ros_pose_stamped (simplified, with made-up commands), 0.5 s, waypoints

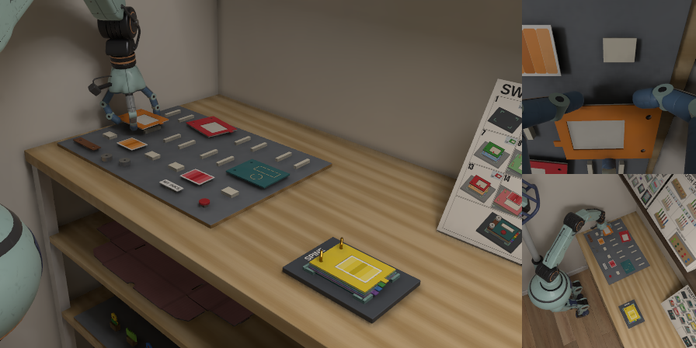R 493 314 33, 7 0 -100, 46 89 4, 84, tips 0 -37 137, 33 16 137, -66 38 146. Base. Camera -264 -878 580, 64 62 -44, 70 -71 2
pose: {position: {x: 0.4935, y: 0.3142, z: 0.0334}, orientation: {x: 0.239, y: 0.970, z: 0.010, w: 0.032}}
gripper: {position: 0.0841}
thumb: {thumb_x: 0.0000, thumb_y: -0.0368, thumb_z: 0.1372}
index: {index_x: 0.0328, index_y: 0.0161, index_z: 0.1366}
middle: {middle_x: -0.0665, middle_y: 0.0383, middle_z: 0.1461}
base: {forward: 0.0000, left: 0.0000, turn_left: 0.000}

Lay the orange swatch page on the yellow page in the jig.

pose: {position: {x: 0.4937, y: 0.3135, z: 0.0446}, orientation: {x: 0.239, y: 0.970, z: 0.010, w: 0.032}}
gripper: {position: 0.0690}
thumb: {thumb_x: 0.0000, thumb_y: -0.0349, thumb_z: 0.1364}
index: {index_x: 0.0301, index_y: 0.0179, index_z: 0.1364}
middle: {middle_x: -0.0528, middle_y: 0.0297, middle_z: 0.1496}
